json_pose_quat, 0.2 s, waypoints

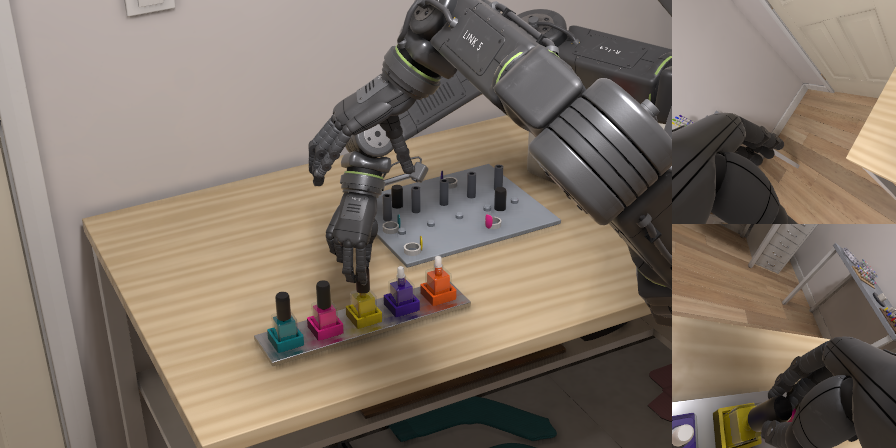R 541 -41 92, 0 -2 -100, -2 100 -2, 13, tips 12 26 104, 20 53 105, 4 51 106, -9 36 47, -18 35 42. L 433 217 412, 0 0 -100, -93 -38 0, 81, tips 13 10 103, 18 -89 104, 3 -90 105, -11 -90 102, -24 -88 86. Base. Camera 35 1256 993, 33 -80 -51, -93 -36 -4
{"right": {"position": [0.541, -0.041, 0.092], "rotation": [0.000, 0.011, -1.000, 0.010], "gripper": 0.013, "thumb": [0.012, 0.026, 0.104], "index": [0.020, 0.053, 0.105], "middle": [0.004, 0.051, 0.106], "ring": [-0.009, 0.036, 0.047], "little": [-0.018, 0.035, 0.042]}, "left": {"position": [0.433, 0.217, 0.412], "rotation": [0.000, 0.831, -0.557, -0.001], "gripper": 0.081, "thumb": [0.013, 0.010, 0.103], "index": [0.018, -0.089, 0.104], "middle": [0.003, -0.090, 0.105], "ring": [-0.011, -0.090, 0.102], "little": [-0.024, -0.088, 0.086]}, "base": [0.000, 0.000, 0.000]}

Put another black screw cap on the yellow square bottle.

{"right": {"position": [0.540, -0.041, 0.092], "rotation": [-0.001, -0.234, -0.972, 0.000], "gripper": 0.000, "thumb": [0.014, 0.039, 0.100], "index": [0.019, 0.046, 0.103], "middle": [0.004, 0.046, 0.103]}, "left": {"position": [0.433, 0.216, 0.412]}}
